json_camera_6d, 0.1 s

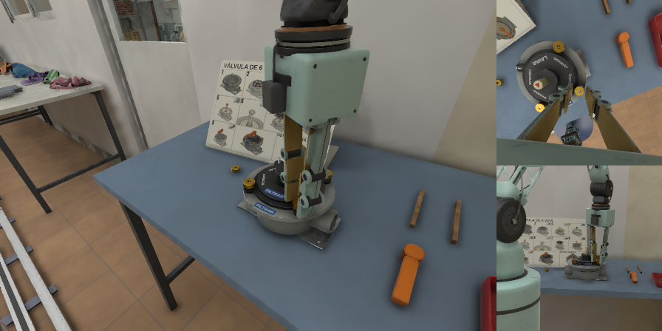R 92 55 429, 6 84 55, 33 50 -80, 35. Base. Camera 406, -6 -84 -54
{"arm": {"position": [0.092, 0.055, 0.429], "rotation": [0.940, -0.230, 0.250, 0.335, 0.499, -0.799], "gripper": 0.035}, "base": [0.000, 0.000, 0.000]}

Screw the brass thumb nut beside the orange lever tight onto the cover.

{"arm": {"position": [0.092, 0.055, 0.429], "rotation": [0.769, -0.387, 0.509, 0.637, 0.391, -0.665], "gripper": 0.035}, "base": [0.000, 0.000, 0.000]}
